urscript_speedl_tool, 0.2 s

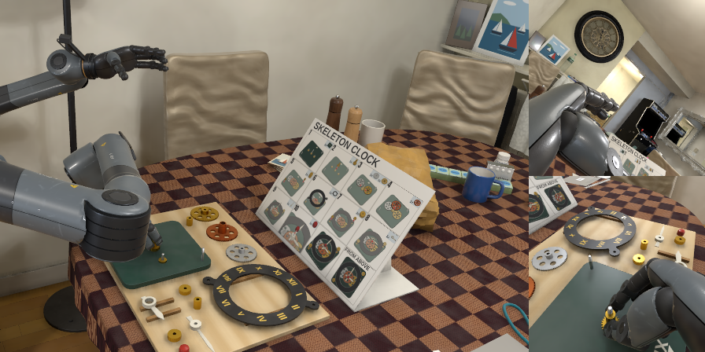R -173 682 1006, 30 84 44, 62 18 -76, 0, tips 16 35 124, 24 56 125, 6 45 66, -13 42 57. L -257 378 1305, 76 3 -65, -63 30 -72, 96, tips 17 13 122, 29 -106 123, 6 -107 125, -18 -107 121. Base. Camera 736, 5 44 90, 99 -11 0

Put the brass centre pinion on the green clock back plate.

speedl(in_tool([0.000, 0.000, 0.000, 0.00, 0.00, 0.00]), a=5) # right
rq_move(254) # right
set_thumb([-0.010, -0.036, 0.010]) # right
set_index([0.005, 0.035, 0.010]) # right
set_middle([0.000, 0.000, 0.000]) # right
set_ring([0.000, 0.000, 0.000]) # right
speedl(in_tool([0.000, 0.000, 0.000, 0.00, 0.00, 0.00]), a=5) # left
rq_move(0) # left
set_thumb([0.000, 0.000, 0.000]) # left
set_index([0.000, 0.000, 0.000]) # left
set_middle([0.000, 0.000, 0.000]) # left
set_ring([0.000, 0.000, 0.000]) # left
set_base([0.000, 0.000, 0.00])
